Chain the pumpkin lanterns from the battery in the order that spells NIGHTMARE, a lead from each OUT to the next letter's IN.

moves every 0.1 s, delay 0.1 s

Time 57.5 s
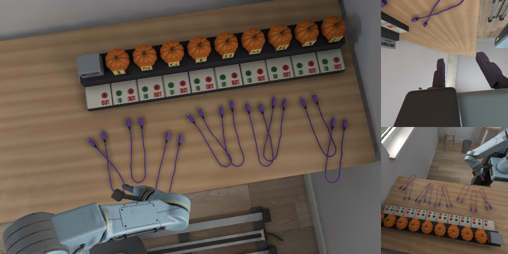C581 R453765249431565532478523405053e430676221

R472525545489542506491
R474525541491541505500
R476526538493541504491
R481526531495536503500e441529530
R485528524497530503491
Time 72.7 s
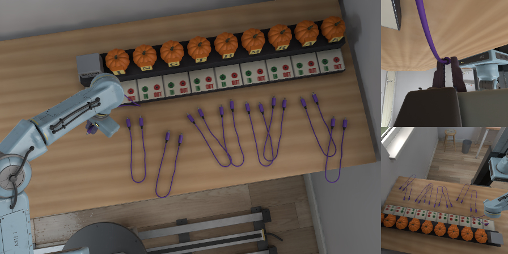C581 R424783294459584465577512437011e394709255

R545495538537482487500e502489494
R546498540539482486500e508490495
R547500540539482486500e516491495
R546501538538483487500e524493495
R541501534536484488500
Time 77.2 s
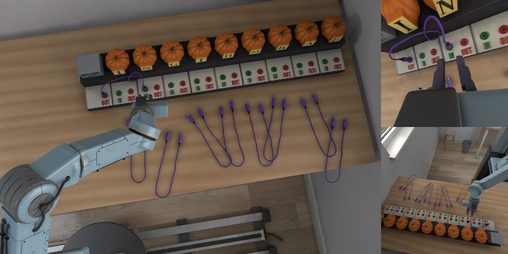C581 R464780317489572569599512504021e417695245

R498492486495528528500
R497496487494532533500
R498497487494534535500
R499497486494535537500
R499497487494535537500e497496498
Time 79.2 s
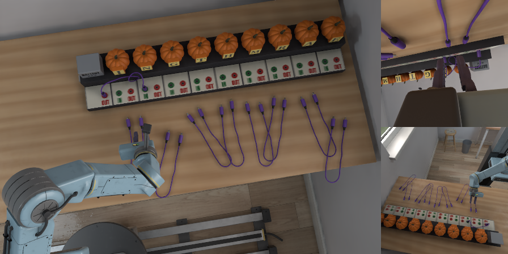C581 R466791290488567573401500484021e420693242

hold
R500500500
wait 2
R499501502500501500500
R499502504e494504505
R498506508500502500500e493508508
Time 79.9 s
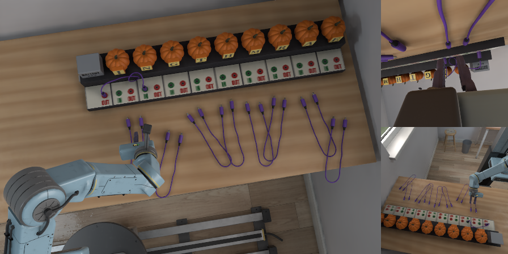C581 R465791291489567573401500484021e420694243

R497509513499502500500
R497511515499502500500
R497512515
R498513513
R498512512
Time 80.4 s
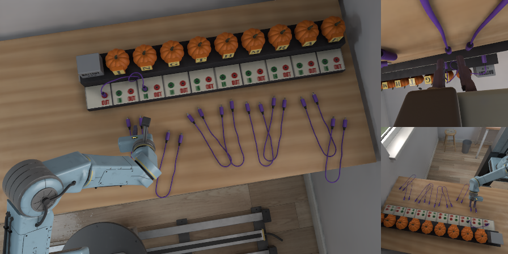C581 R464796297491568573401500487021e417700248

R498509509
R499504505
R500503502
R500503501
R500502500
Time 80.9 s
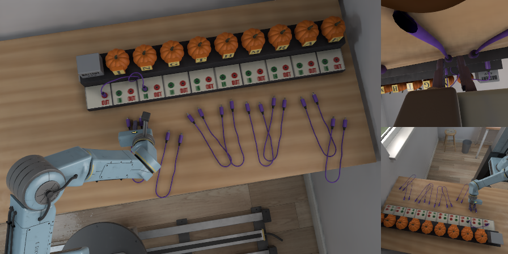C581 R463800301491568573401500487021e417704250

hold
hold
R500500500500500500478
hold
hold
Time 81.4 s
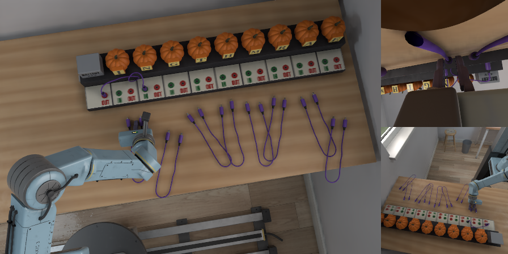C581 R463801301491568573401500487015e417704251

hold
hold
hold
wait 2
R500497500
R500492500
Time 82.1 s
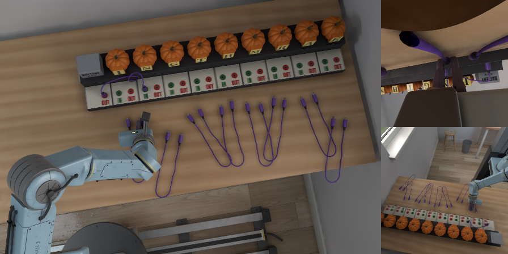C581 R463801301491568573401500487011e417704251

R500484500
R500477500
R500472500500498498500
R499471500501495495500
R498471500502490491500
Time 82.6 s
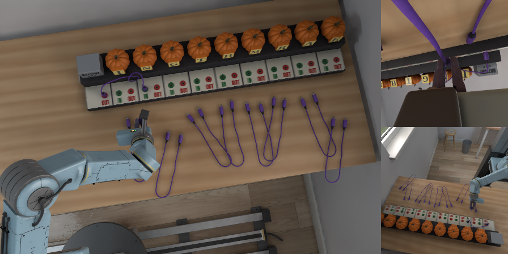C581 R463791301491568573401501486011e415697247

R496473500502485486500
R493479501503479479500
R489487501504474474500
R488494500504469469500
R487497499505466467500
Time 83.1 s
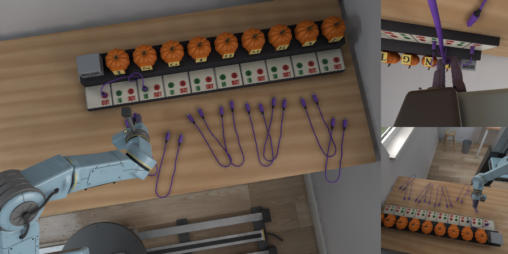C581 R460779301488567573416532457011e412689241

R486498499505464466500
R486499498505464465500
R486500497505465465500e490497499
R487501497506464465500e489497499
R487501498505464465500
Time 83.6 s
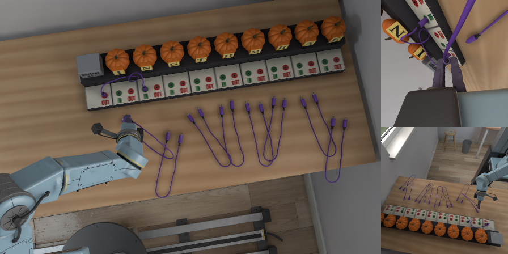C581 R453778300485569570492570429011e408686239

R489501497505464465500
R489501496505464465500
R491501496506464465500
R492501498506465466500
R494502500505466467500
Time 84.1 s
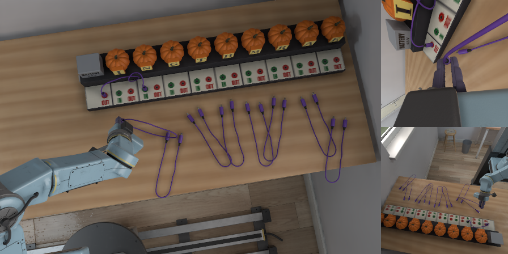C581 R447779299485573567575552460011e404684238

R495503507504471471500
R496505515504475475500
R496507524503481481500
R496507529502487487500
R495507531502493493500
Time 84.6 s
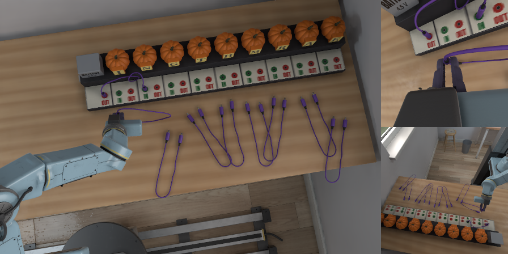C581 R444781305489575566599507509011e400686241

R495507531501497497500
R495507530e493519514
R496505527
R497504519
R499502510
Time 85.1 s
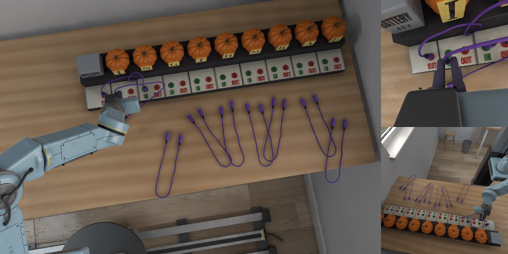C581 R442785321489574566599500516011e397696248

hold
R499500501
R500500500500500499500
hold
hold
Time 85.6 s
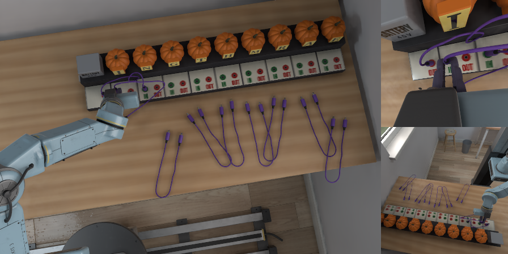C581 R441785324489574566599500516011e397697249

hold
hold
hold
hold
hold
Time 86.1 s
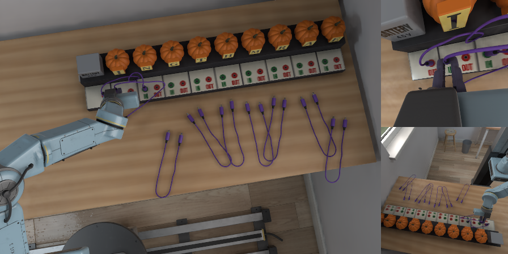C581 R441785324490574566599500516011e397697249

hold
hold
hold
R500501500
R500502501
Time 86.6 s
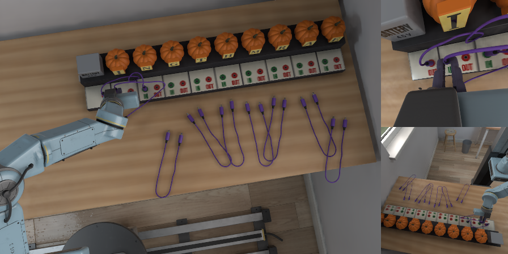C581 R441785324490574566599500516011e397697249

R501505501
R501508501
R501510501
R500510501
R500511500
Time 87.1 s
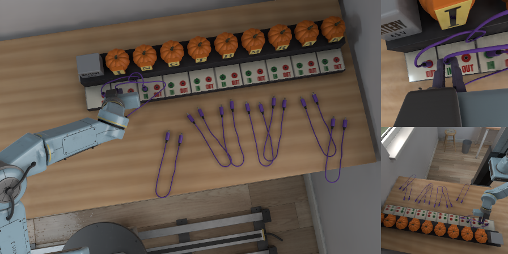C581 R442788324490574566599500516011e397700250

R500511500
R500511500
R500512500
R500511500
hold
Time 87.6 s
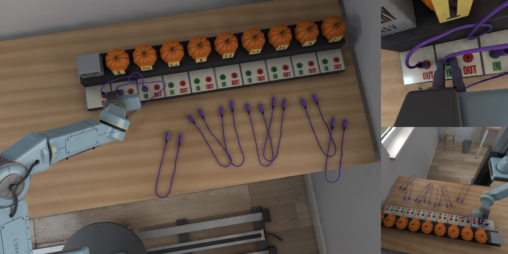C581 R441793324489574567599500516011e398702252

R500505500
R500503500
hold
hold
R500501500500500500515
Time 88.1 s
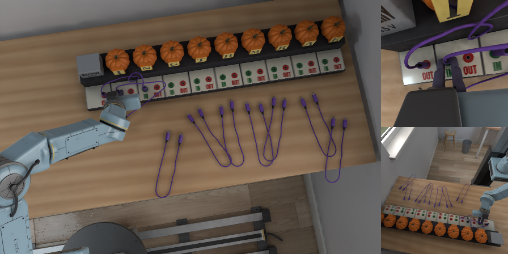C581 R441793324490574567599499516011e398702252

R500501500500500500511
R499500500
R499499499
R499497498
R499494495
